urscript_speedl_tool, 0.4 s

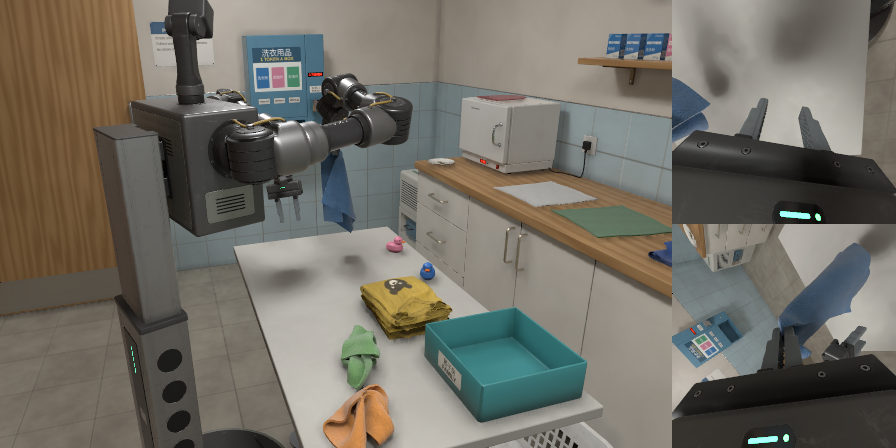R -9 350 1679, 3 71 71, -14 70 -70, 4. L -166 575 1667, 15 97 -17, -98 16 9, 44. Base. Camera 1533, -1 34 94, 100 2 0

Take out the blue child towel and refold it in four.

speedl(in_tool([0.000, 0.000, 0.000, 0.00, 0.00, 0.00]), a=5) # right
rq_move(255) # right
speedl(in_tool([0.008, -0.029, -0.021, 0.29, 0.19, -0.45]), a=5) # left
rq_move(159) # left
set_base([0.000, 0.000, 0.000])
